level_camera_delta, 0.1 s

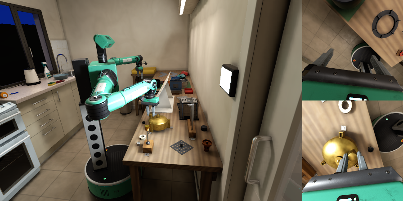R -24 463 947, 0 100 0, -92 0 39, 27. L -148 388 1795, 0 100 0, 40 1 -92, 110. Base. Camera 566, -2 36 93, 100 5 0

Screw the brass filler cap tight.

R500500500500500500473 L500500500
